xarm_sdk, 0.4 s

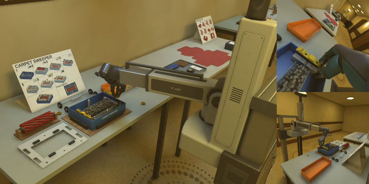R 663 25 104, 0 0 -100, 1 -100 0, 12, tips 15 34 122, 23 61 123, 6 61 122, -8 28 65, -17 31 56. Base. Camera -285 1101 912, 52 -71 -48, -78 -62 8
arm.set_servo_cartesian([663.4, 24.7, 104.1, -179.7, 0.0, 0.3])
arm.set_gripper_position(111)
arm.move_thumb(14.6, 34.2, 121.7)
arm.move_index(23.3, 61.4, 122.6)
arm.move_middle(6.2, 61.4, 121.7)
arm.move_ring(-7.8, 28.3, 64.6)
arm.move_little(-16.8, 31.0, 56.2)
base.move(0.0, 0.0, 0.0)

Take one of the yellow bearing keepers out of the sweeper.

arm.set_servo_cartesian([655.3, -56.4, 115.2, -179.7, 0.0, 0.9])
arm.set_gripper_position(0)
arm.move_thumb(15.8, 44.8, 117.5)
arm.move_index(23.1, 57.9, 121.7)
arm.move_middle(6.2, 56.4, 119.7)
arm.move_ring(-7.8, 29.3, 62.6)
arm.move_little(-16.4, 31.2, 56.9)
base.move(0.0, -0.2, 0.0)
